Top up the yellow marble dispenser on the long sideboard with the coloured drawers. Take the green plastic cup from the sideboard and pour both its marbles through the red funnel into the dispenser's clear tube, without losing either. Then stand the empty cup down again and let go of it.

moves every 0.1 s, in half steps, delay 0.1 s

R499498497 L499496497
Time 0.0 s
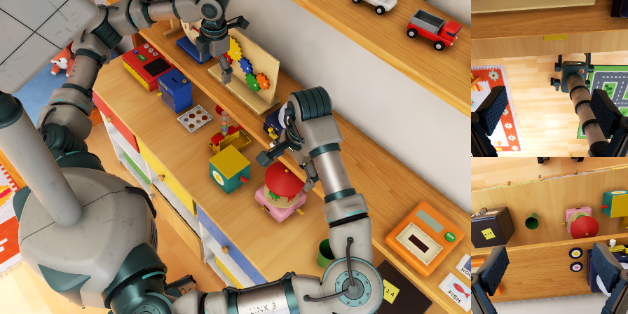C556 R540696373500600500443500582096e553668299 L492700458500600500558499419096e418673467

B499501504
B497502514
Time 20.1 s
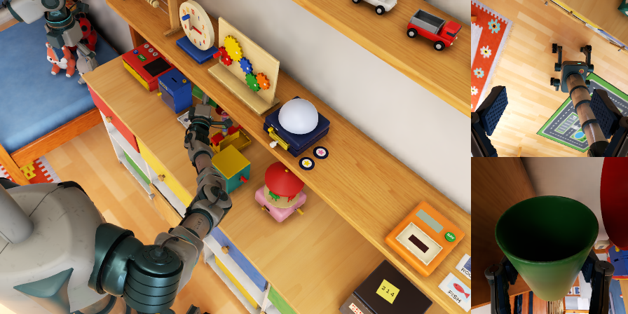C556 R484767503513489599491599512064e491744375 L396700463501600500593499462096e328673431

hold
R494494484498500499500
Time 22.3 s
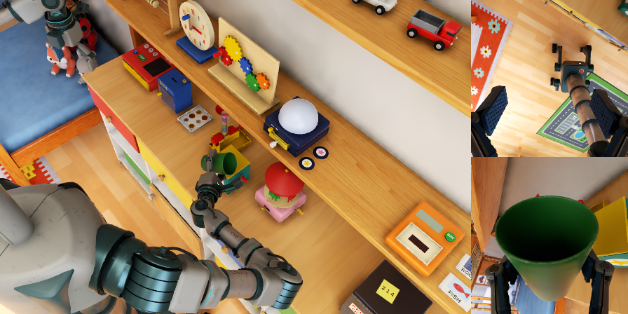C556 R496780433517520596548584474064e535745322 L396700463501600500593499462096e328673431

R588524414477506466500
R592526419479508467500
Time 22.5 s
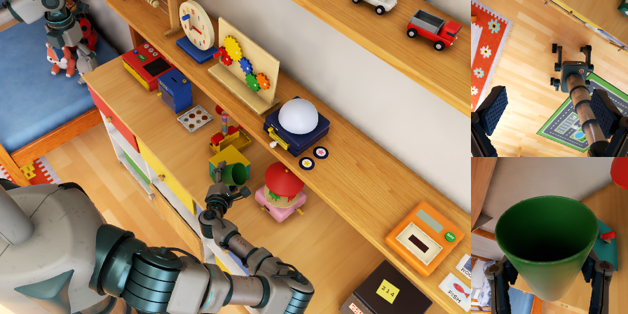C556 R505783424522526594558574466064e540740315 L396700463501600500593499462096e328673431

R596530424481508468500
R597532430482506469500
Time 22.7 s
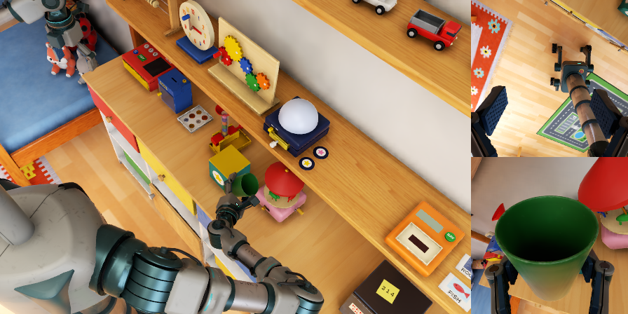C556 R515786415528530591565564459064e543735308 L396700463501600500593499462096e328673431

R598536435483506472500e515462467
R600538439484508473500
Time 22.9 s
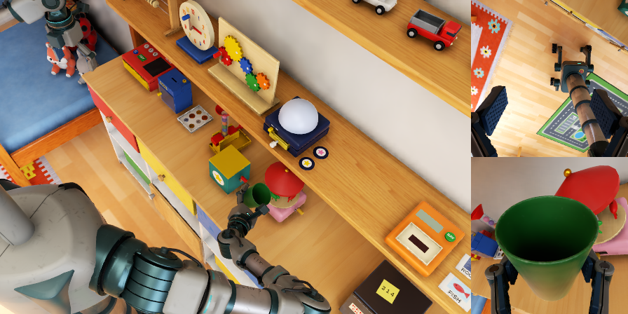C556 R526790407533533588571553453064e545730303 L396700463500600500593499462096e328673431

R600540444484506473500
R599544445484506473500
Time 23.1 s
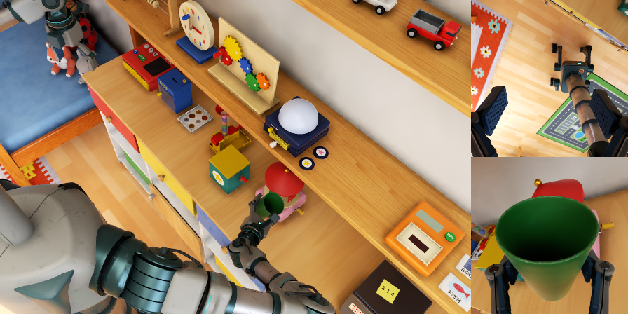C556 R534793403538534586574545450064e547726300 L396700463500600500593499462096e328673431

R599546448487506472500
R598548450487506472500
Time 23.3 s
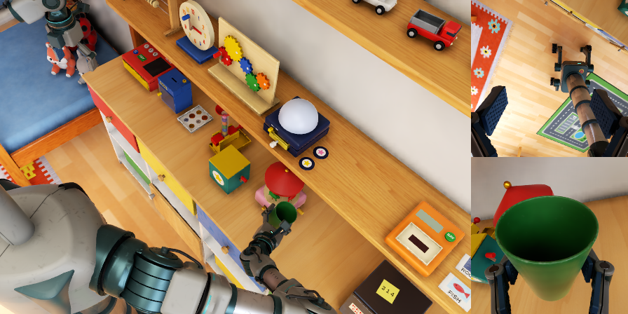C556 R548799395544535583578531445064e547725297 L396700463500600500593500462096e328673431

R599550453486506474500
R596552456487504477500e494518513
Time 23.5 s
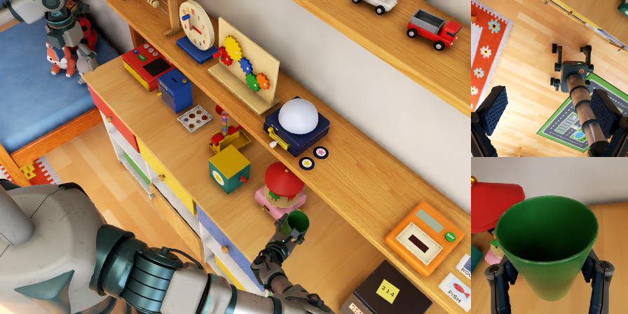C556 R559805390549534580580520443064e547726296 L396700463500600500593500462096e328673431

R594554459490504479500e491526521
R585556465494504484500
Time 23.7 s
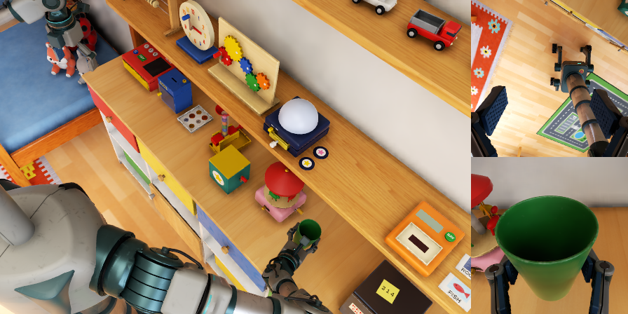C556 R570811385553533578580510441064e546727297 L396700463500600500593500462096e328673431

R572556471495504489500
R553548478496504495500
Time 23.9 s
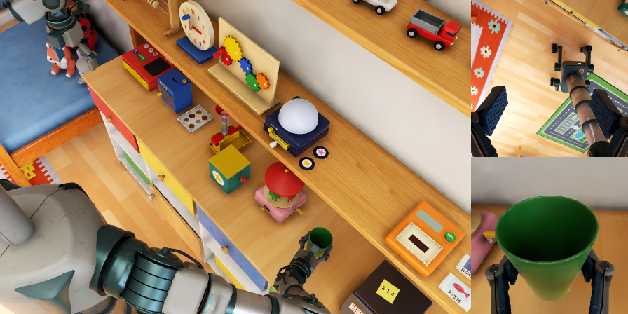C556 R580818381556531577580503440064e544732299 L396700463500600500593500462096e328673431

R532540485
R514530493
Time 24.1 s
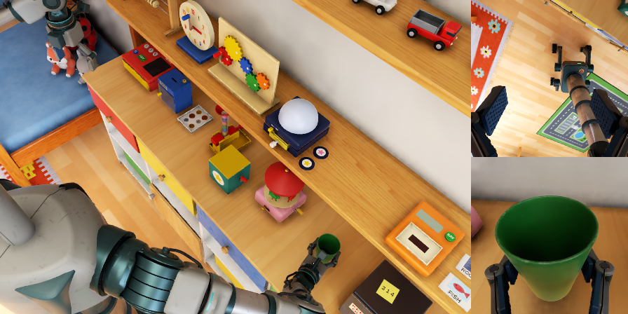C556 R587824378557531576580500440064e542736302 L397700463500600500593500462096e328673431

R503520499
R497510501500502500500
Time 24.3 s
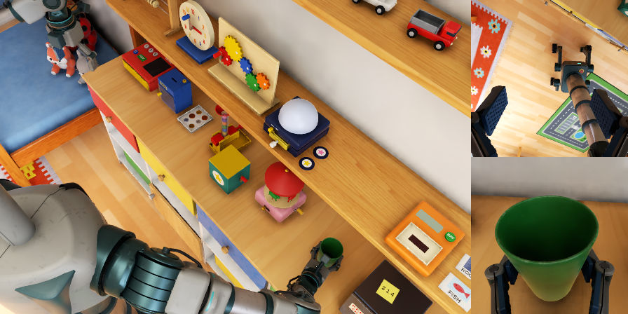C556 R589828378558531575579500439064e540740304 L397700463500600500593500462096e328673431

R496506499
hold
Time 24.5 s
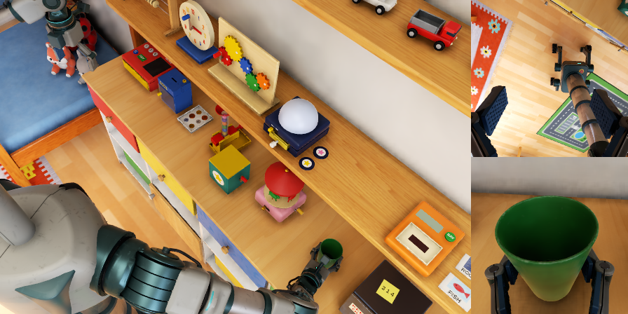C556 R589830378558531575579500439064e539741305 L397700463500600500593500462096e328673431

hold
hold
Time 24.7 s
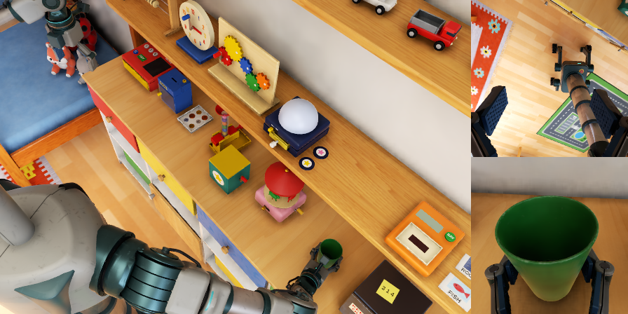C556 R589830378559531575579500438064e539742305 L396700463500600500593500462096e328673431

R498496499500500500500
hold
hold
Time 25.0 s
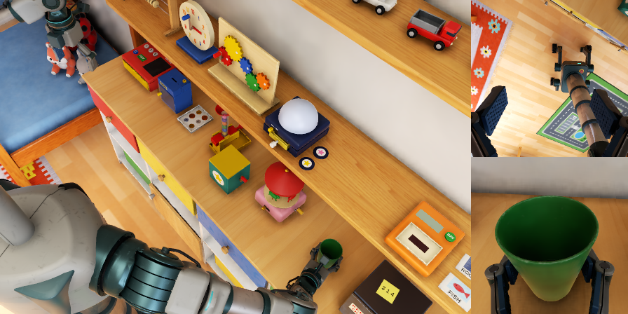C556 R589830378559531575579500438064e539742305 L396700463500600500593500462096e328673431

hold
R498496499500500500531
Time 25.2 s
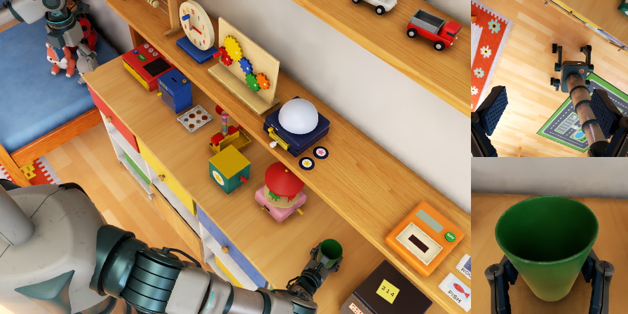C556 R589830378558531575579500438064e539742305 L396700463500600500593500462096e328673431

R498498499
R497500498
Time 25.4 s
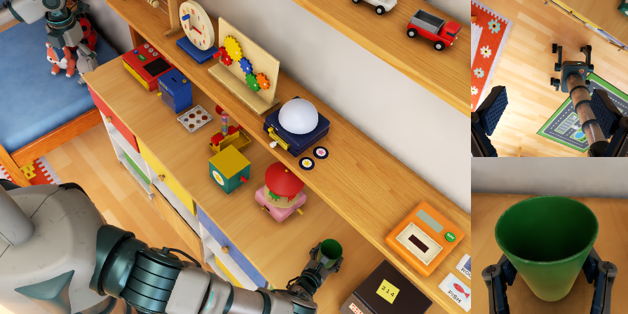C556 R589830378558531575579500438075e539742305 L396700463500600500593500462096e328673431

hold
hold
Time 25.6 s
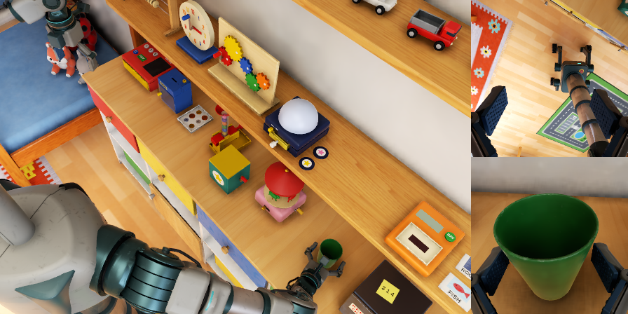C556 R589830377558531575579500439095e539742305 L397700463500600500593500462096e328673431

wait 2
R493492496
R489490488
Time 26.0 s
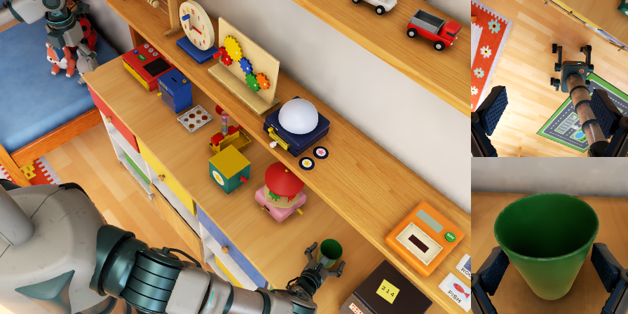C556 R589830377558531575579500438095e539742305 L396700463500600500593500462096e328673431

R483484479
R477480470
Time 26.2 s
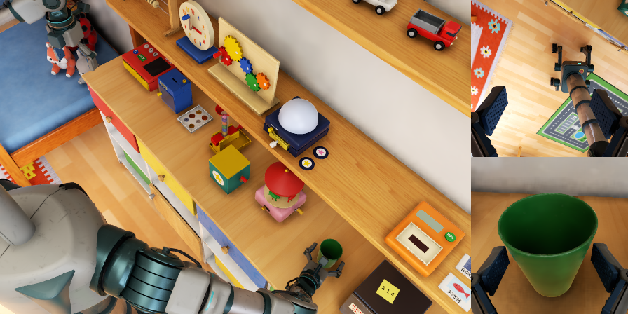C556 R588830376559531575579500438095e539741304 L397700463500600500593500462096e328673431

R469474463
R466470458
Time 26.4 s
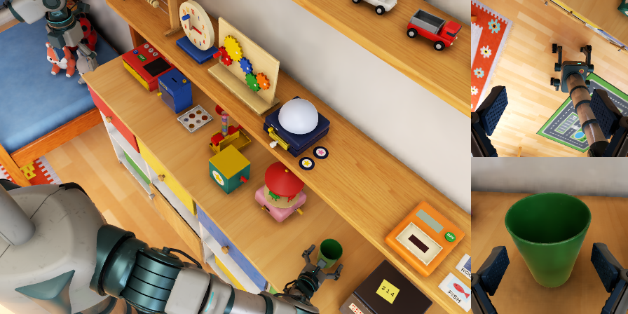C556 R586828373559531575579500438095e541738301 L397700463500600500593500462096e328673431

R463464454
R462460453
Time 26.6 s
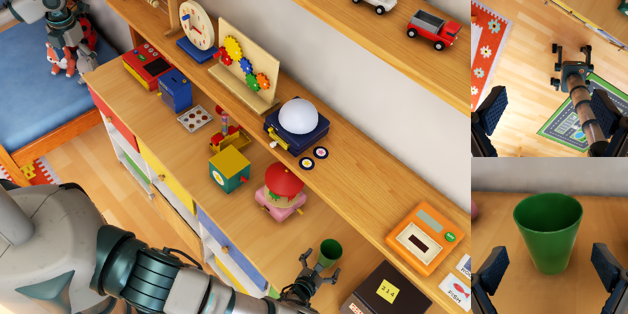C556 R582825369559531575579500438095e542735297 L397700463500600500593500462096e328673431

R463462454
R467466459
